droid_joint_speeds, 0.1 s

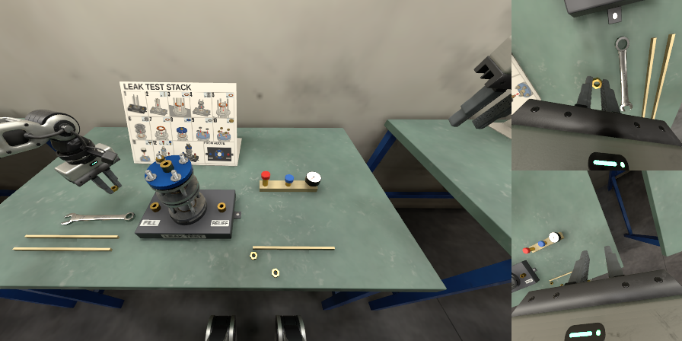R joints 117 78 -87 108 94 -104 -138, 401 -390 1125, 25 -5 -97, -20 -98 0, 29. L joints 94 69 -109 87 -88 74 -97, 445 432 878, 0 0 -100, -91 41 0, 16. Torso joints 407. Base. Head 0 46. Camera 121 0 1282, 70 0 -72, 0 -100 0

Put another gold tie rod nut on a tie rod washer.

[0.00, 0.00, 0.00, 0.00, 0.00, 0.00, 0.00, 0.74, 0.30, 0.08, 0.17, 0.50, -0.03, 0.45, 2.00, 0.88, 0.000, 0.000, 0.000, 0.00, 0.00, 0.00]
